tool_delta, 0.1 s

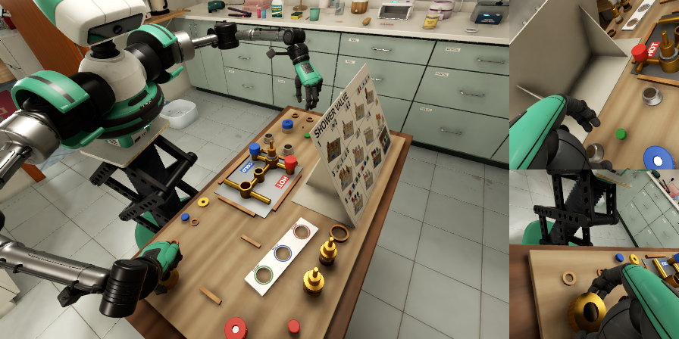R -260 558 243, 0 100 0, -18 0 98, 49, tips 15 15 124, 24 79 125, 6 79 125, -10 40 62, -21 39 56. L 144 460 816, 0 100 0, -42 0 91, 47, tips 15 -15 124, 23 -77 125, 6 -78 125, -10 -40 66, -21 -39 59. Base. Camera 604, -6 69 72, 100 8 0

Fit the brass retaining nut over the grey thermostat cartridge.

R472528478500500499485t502522496i499488498m500488497r500500497l500500499 L500500500t500500500i500500500m500500500r500500500l500500500 B500500500
